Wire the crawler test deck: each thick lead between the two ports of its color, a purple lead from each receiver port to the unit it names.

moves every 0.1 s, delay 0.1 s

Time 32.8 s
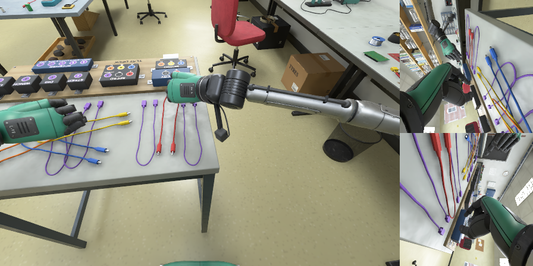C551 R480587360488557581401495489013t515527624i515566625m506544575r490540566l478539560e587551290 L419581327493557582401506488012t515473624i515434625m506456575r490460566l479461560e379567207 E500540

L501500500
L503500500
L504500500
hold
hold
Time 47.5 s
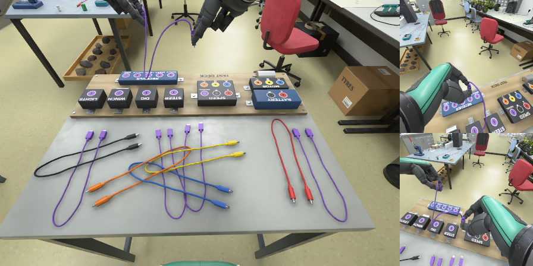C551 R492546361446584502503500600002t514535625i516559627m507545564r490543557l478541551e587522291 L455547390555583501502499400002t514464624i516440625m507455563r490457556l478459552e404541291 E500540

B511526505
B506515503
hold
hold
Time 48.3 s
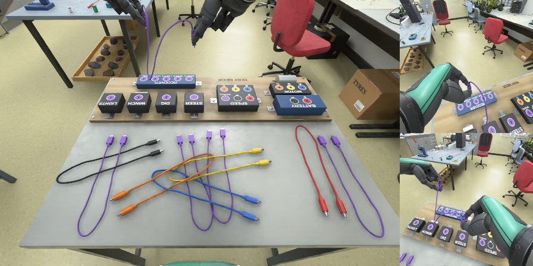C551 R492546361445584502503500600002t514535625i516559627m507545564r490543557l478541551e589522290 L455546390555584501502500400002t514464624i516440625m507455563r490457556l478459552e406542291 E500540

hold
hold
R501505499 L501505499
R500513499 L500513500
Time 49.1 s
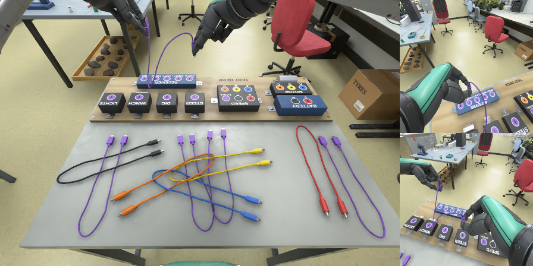C551 R492553361445584502503500600002t514535625i516559627m507545564r490543557l478541551e590525290 L455555390555584501502499400002t514464624i516440625m507455563r490457556l478459552e405546290 E500540

R501544499 L499547499
R500541499501500501500 L499544499
R500536499 L499539499
R501530499 L500532499500499500500
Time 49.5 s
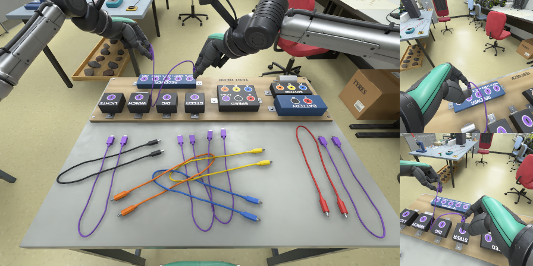C551 R492570360445583502503500600002t514535625i516559627m507545564r490543557l478541551e592532289 L455573389555584501503500400002t514464624i516440625m507455563r490457556l478459552e404555286 E500540

R501521500 L500523499
R500514499 L500515499
R500506500 L500507499
R500502499
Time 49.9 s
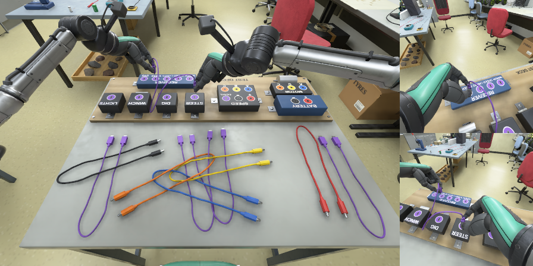C551 R492580360444583502503499600002t514535625i516559627m507545564r490543557l478541551e592537289 L455583389555584502504500400002t514464624i516440625m507455563r490457556l478459552e404559285 E500540

hold
hold
hold
R500502500499501502500 L499502500501499499500
R500504500499501505500 L499504499502498498500e494502495
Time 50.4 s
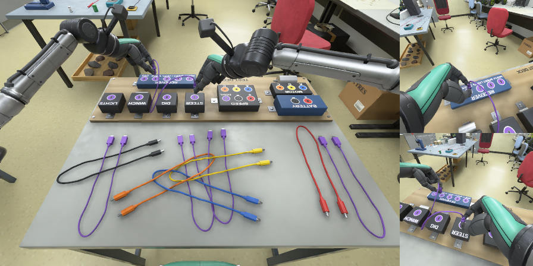C551 R492580360444583502503499600002t514535625i516559627m507545564r490543557l478541551e592537289 L455584389555584502504500400002t514464624i516440625m507455563r490457556l478459552e403559284 E500540

R500506500499502506500 L498506498503498497500
R500505499499502506500 L498505498503497497500
R500505499 L499506499
R500504500 L499505500
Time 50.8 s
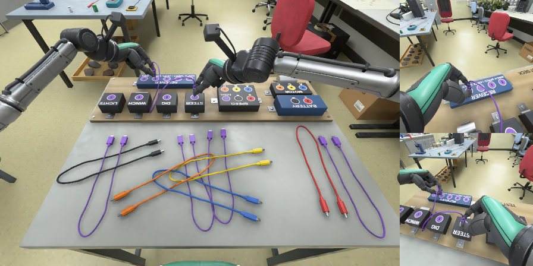C551 R492583360438578502506502600002t514535625i516559627m507545564r490543557l478541551e593540288 L454586389558581507507503400002t514464624i516440625m507455563r490457556l478459552e401561282 E500540

R500504500 L500504500
R500504499 L500503500
Re501498500
Rt501512496i501489497 L500502500
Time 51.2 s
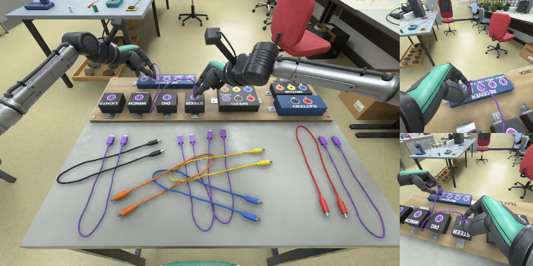C551 R492584360438578502506502600002t515535625i516559627m507545564r490543557l478541551e593541288 L454587389558581507507503400002t514464624i516440625m507455563r490457556l478459552e401562282 E500540

R500502500500500500500t501513496i501487496r500500499 L500502500t500492498i501508498
Rt502515495i502485495m500500499 Lt500490497i501510497
Rt502516494i503483494 Lt500489496i502512496l500500499
Ri503482494 Lt501488496i502513496
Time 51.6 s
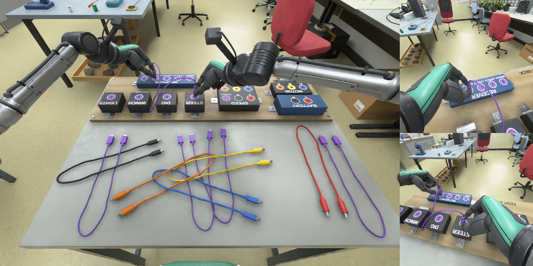C551 R492584360438578503506501600001t515536624i516559627m507545563r490543556l478541551e593540288 L454587389558581507507503400001t514464624i516440625m507455563r490457556l478459552e401562282 E500540

Rt502518493i503481493 Lt501487495i502514495
Rt502519493i502480492 Lt502486495i503515495m500500499
Rt502518493 L500501500t502485495
R499501500500500499500 L500499500
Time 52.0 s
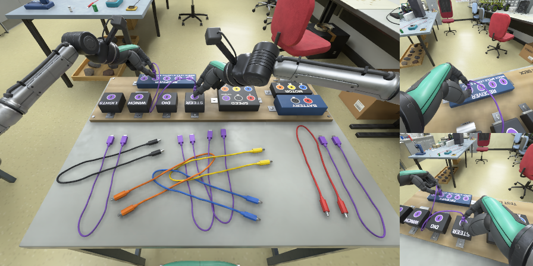C551 R492584360438578503506501600001t515536624i515559627m507545563r490543556l478541551e593540288 L454587389558581507507503400001t513463623i516440625m507455563r490457556l478459551e401562282 E500540

R498502500500501498500 L500497500
R498503500 L500497500t502487496i501514495
R499505499 Lt502493498i500509497
R500506499 L500500500t502495498i500506498
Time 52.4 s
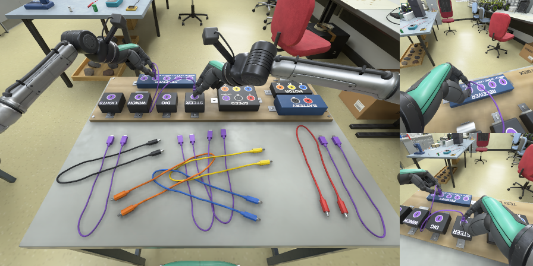C551 R491584360439579503507501600001t515536624i515559626m507545563r490543556l478541551e593540288 L454587389558581507507503400001t513463623i517440625m507455562r490457556l478459551e401562282 E500540

R500507499499502499500 L500502500m500500501
R499507499499508499500 L500504501l501500501
R499506498499509499500 L500505501
R498506499499499499500t500518494 L500505500
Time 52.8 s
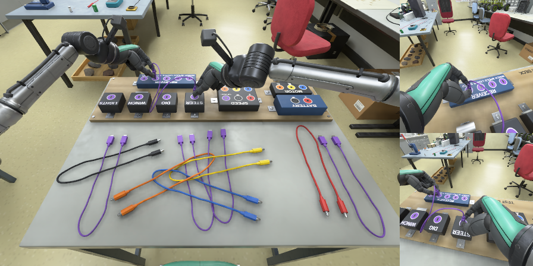C551 R492584361439579507513501599001t516537624i515559626m507545563r490543556l478541551e592541289 L454587389558581507507503400002t514464623i516440625m507455563r490457556l478459551e401562282 E500540

R498506500499488500500 L500506500499500500500t501493498i500507498
R499506501499484500500 L501507501t501492498i501509498
Re501495500 L501507501499498500500t501490497i501511497
R499506499499500499500t499517493i504479492 L501507499499491500500t501489497i502513496
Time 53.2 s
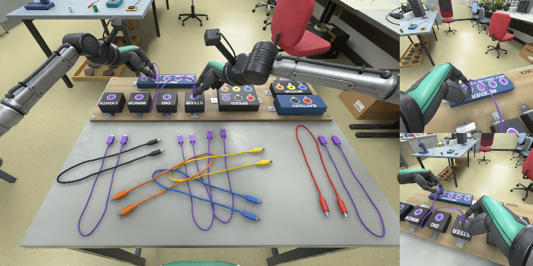C551 R491584361439579499500501600001t516537624i515560627m507545563r490543556l478541551e593540289 L454588389558581507508503400001t515463623i516439626m507455563r490457556l478459551e401562282 E500540

R499506499499507499500 L500506499499491501500t500488496i502515495l500500499
R499505499499507499500 L501506500499502501500t500486495i502517494
L501506501499513500500
L502505501500516500500i503517494
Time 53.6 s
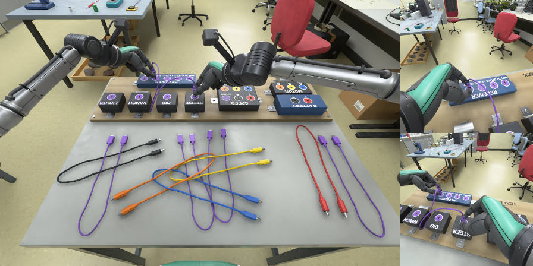C551 R491584361439579503507501600000t515537624i517560627m507545563r490543556l478541551e592540289 L454588389558581509511503401000t515462623i515439626m507455563r490457556l478459551e401563281 E500540

L501506501500510500500
L501506500499499500500
L500506499499492500500
hold
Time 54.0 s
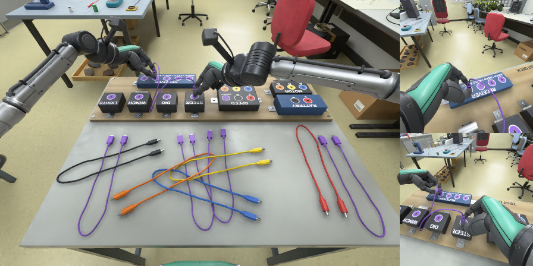C551 R491584360439579503507501600001t515537624i517559627m507545563r490543556l478541551e592540289 L454588389559581505503503400000t515462623i516439626m507455563r490457556l478459551e402562283 E500540

Le497498498
L501506500499500501500
hold
Rt499519493i502478491 Li503519493
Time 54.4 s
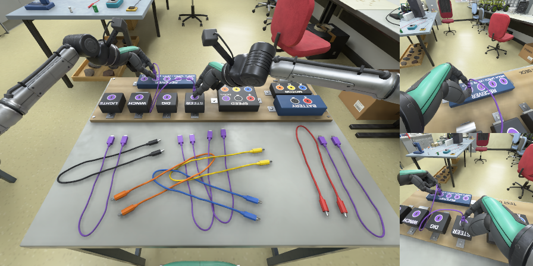C551 R491585361439579503507501600001t515537624i517559627m507545563r490543556l478541551e592540289 L454588389558581507507504400000t515462623i516439626m507455563r490457556l478459551e401562282 E500540

R499507500t501526489i504471487 Lt501479492i504525489
R499508500i505470487 L501508500t502478491i504526488
R499509499i506470486 L501509500i504526488
R499510500 L501510500t502477490
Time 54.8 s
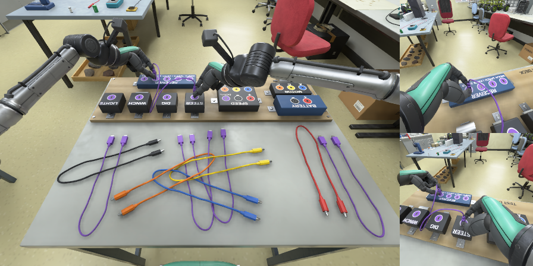C551 R491585361439579503507501600000t514537624i516559627m507545563r490543556l478541551e592540289 L454588389558581507507504400000t514463623i516440625m507455563r490457556l478459551e401562282 E500540

R499511500 L501511500
R499512500 L501512500
hold
hold
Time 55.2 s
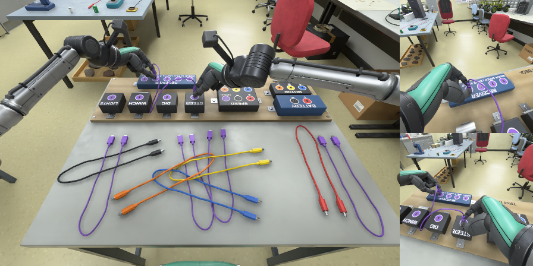C551 R491585361439579504507501600000t515537624i516559626m507545563r490543556l478541551e592540290 L454589390558581508507504400000t514462623i516440625m507455563r490457556l478459551e401562282 E500540

R499504500t500525489i505471487 L501506501t502479491i505525489
R499498500t500523491i505473489 L501500501t501481493i504523491
R499497499500500499500t500521492i504475490 L501500500t501483494i504521492
R500498499t502520492i504476490 L500500499499499501500t501484494i504520492
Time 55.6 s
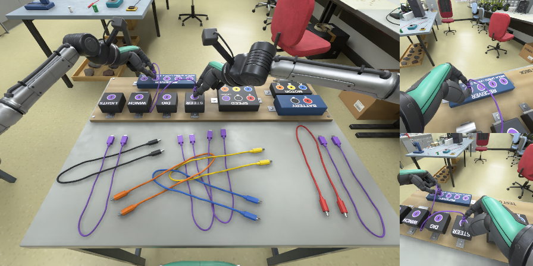C551 R491584360439580503507502600000t512537624i516559627m507545563r490543556l478541551e592540289 L454588389558581507507503400000t514463623i516440625m507455563r490457556l478459551e401562282 E500540

Rt503514495i503483494 L499501499i503519493
R501501499t503509497i501489496 L500502500i501517493
R500503500t503509498i501490497 L501504501t502487496i500514495m500500499
R500505500t503510497 L501506500t503485495i502516494
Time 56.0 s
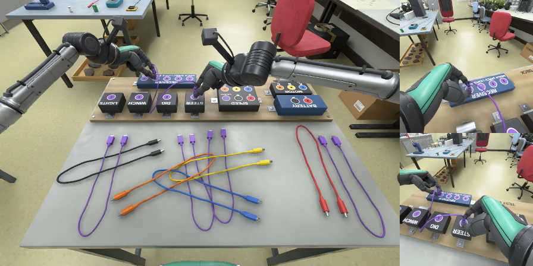C551 R492584360440580504507501600001t512535624i516558626m507545563r490543556l478541551e593540289 L454588389557582507508503400000t513463623i516441625m507455563r490457556l478459551e401561282 E500540

R499507500t503513496i501488496 L500508500
R499508500t503514495i501486495 L500509500
R499508500t503516495i502484495 L501510500
R499509501499501499500t503517494i503483494 L501511500499499500500
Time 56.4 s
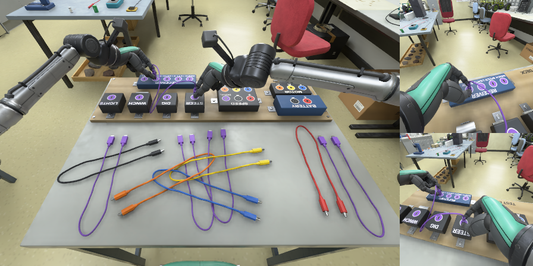C551 R491585360439579504507500600001t513536624i516559626m507545563r490543556l478541551e592540289 L454588389558581507508503400001t514464624i517441625m507455562r490457556l478459551e401562282 E500540

R499509500499505499500t503518494i503481493 L501511500499495500500
R499509499499509499500t503519493i503480492 L500511500499491501500
R499508499499509500500t502518494 L501510500499491501500
hold
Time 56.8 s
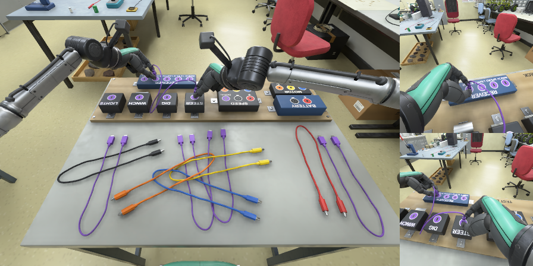C551 R492585361440580508513500599001t513536624i516559626m507545563r490543556l478541551e592541289 L454589389557581511514504401001t514464624i517441625m507455562r490457556l478459551e400563281 E500540

R498508501499497499500 L501510501498504500500
R498508502499488499500e501495500 L501510502498512501500
R499509502498483499500e503492499 L501510503498517501500
R499508502498484500500 L502510502499516500500
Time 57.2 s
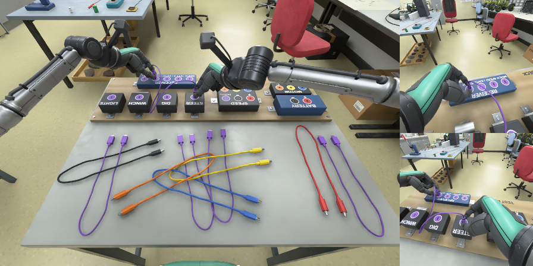C551 R491585361440579505508500600001t513536624i516558626m507545563r490543556l478541551e592541289 L454589389557581508509504400001t514464624i517441625m507455562r490457556l478459551e400562282 E500540

R499508501499496500500 L501510501499505500500
R499508499499507499500 L501509499499493501500
R499508499499509499500 L501509499499491501500
hold
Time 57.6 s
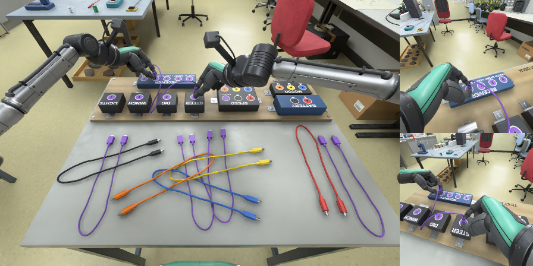C551 R492585360439580503505500600001t513535624i516558626m507545563r490543556l478541551e593540289 L454589389558581507506504400001t515464624i517441625m507455562r490457556l478459551e402562283 E500540

hold
hold
R498502500t504527489i504475489 L501511500t503477491i503522491
R498498500t505529488i505473488 L501512500t503476490i503524490
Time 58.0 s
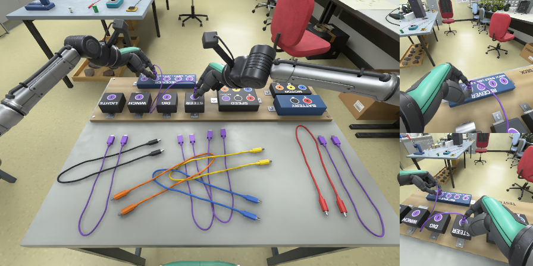C551 R492585361439579504507500600001t513535624i516558626m507545563r490543556l478541551e592540289 L454589389558581508508504400001t514464624i517441625m507455562r490457556l478459551e401562282 E500540

R498497501497501498500 L501513500t503475489
R499498501495502496500 L501514500i503524489
Rt505521492i504479492 L501514500t501476490
R500502502t504513495i502486495 L501515500
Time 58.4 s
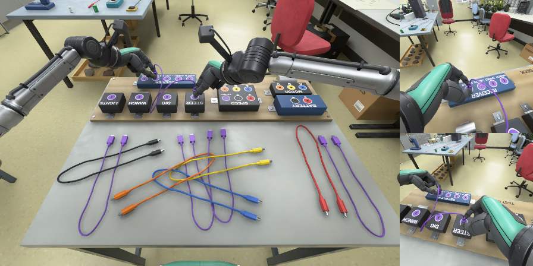C551 R491584360442582502509504600001t512536624i516558626m507545563r490543556l478541551e591539290 L454589390558581508508504400000t516462623i517440625m507455562r490457556l478459551e401562282 E500540

R500505502t505514495 Lt501477490
R500506502500501500500 Lt502477490
R499506501t504516495i503484495
R499507501t502518493i503481493
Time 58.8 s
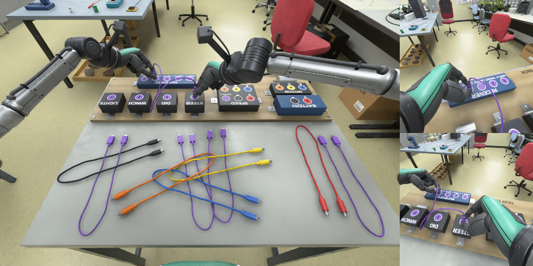C551 R491584360443582503510504599001t516536624i515559626m507545563r490543556l478541551e591539290 L454589390558581508508505400000t517462623i516440625m507455562r490457556l478459551e401562282 E500540

R499508501t501521492i504478492
R499509501t501522491i504475490
R499509501499504499500t501524490i505472488e497500502
R499508501499509499500t500526488i503470486e495500503
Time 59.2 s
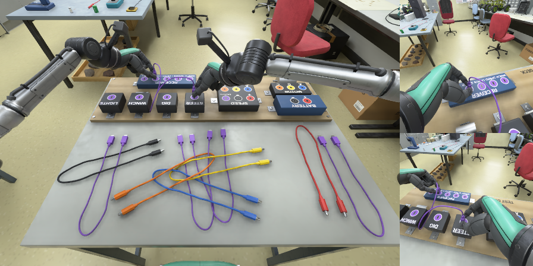C551 R491585360442582503510503599000t517537624i518560627m507545563r490543556l478541551e591539291 L454590390558581508508505400000t518461623i515439625m507455562r490457556l478459551e401562282 E500540

R499508500499510499500
Rt500526489
R499508500499496500500i506469486
R499508501499488500500
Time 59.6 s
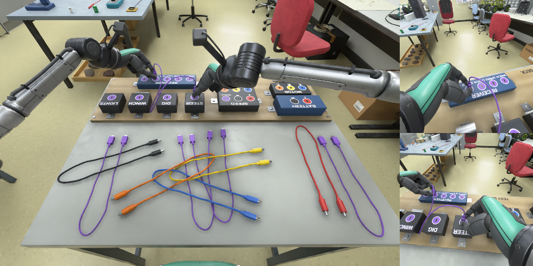C551 R491585361443582509520503598000t517538623i515560627m507545563r490543556l478541551e590539291 L454590390558581508508505400000t518461623i515439625m507455562r490457556l478459551e401563282 E500540

R500509502498483499500
R499508502498484499500
R499508501499496499500t498525489
R499508500499507500500
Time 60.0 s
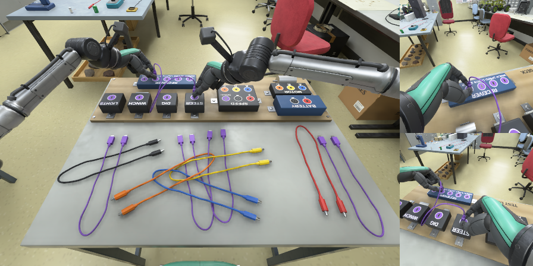C551 R491585361443582498502504600000t517538624i515560627m507545563r490543556l478541551e591538291 L454590390558581508508505400000t518461623i515439625m507455562r490457556l478459551e401563282 E500540

R499508499499509500500e498501501
hold
hold
R499508500499500499500
